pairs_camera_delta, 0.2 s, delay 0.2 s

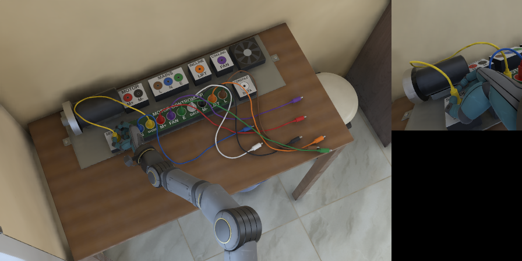R -241 14 1465, -87 0 49, 18 -93 32, 2, tips 16 28 90, 16 48 91, 5 37 53. Base. Camera 1424, -1 -35 -94

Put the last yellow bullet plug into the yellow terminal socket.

position x=+0 y=+1 z=+2 rotation rx=-0.1 ry=+0.1 rz=-0.1 grip=-2 thumb thumb_x=+0 thumb_y=+12 thumb_z=-5 index index_x=+1 index_y=-12 index_z=-7 middle middle_x=+0 middle_y=+0 middle_z=+0 | base forward=+0 left=+0 turn_left=+0.0
